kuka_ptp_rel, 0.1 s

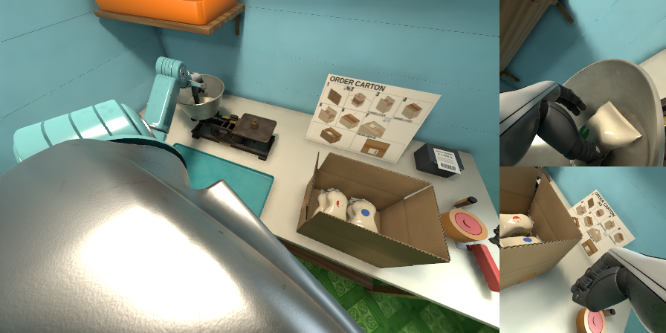R joints 57 44 -42 82 79 -72 -29, 556 -265 239, 0 0 -100, 63 78 0, 0, tips 13 39 123, 22 48 125, 4 49 125. L joints 0 39 45 95 23 -72 11, 359 691 208, 12 13 -98, -68 -72 -17, 66, tips 15 -6 124, 21 -87 125, 4 -87 125. Torso joints 396. Base. Head 49 56. Camera 88 53 641, 37 42 -83, 75 -66 0

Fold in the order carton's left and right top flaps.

L: PTP_REL {A1 0.43, A2 1.05, A3 0.26, A4 0.73, A5 0.47, A6 -1.76, A7 0.25}
L: GRIP(66.5)
